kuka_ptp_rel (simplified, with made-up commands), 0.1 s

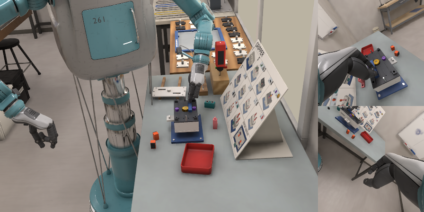R joints 50 73 -74 98 103 -37 -48, 413 -342 952, 0 0 -100, 58 82 0, 10, tips 15 29 125, 15 64 125, 7 44 74. L joints -8 44 -17 120 45 -51 12, 344 203 916, -7 -27 -96, -93 38 -3, 0, tips 15 -37 125, 16 -55 126, 6 -44 68. Torso joints 436. Base. Camera 1409 -335 1599, -80 31 -51, 40 91 -9

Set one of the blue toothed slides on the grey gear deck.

R: GRIP(10.0)
L: PTP_REL {A1 0.05, A2 0.28, A3 0.27, A4 0.70, A5 0.10, A6 -0.54, A7 0.48}
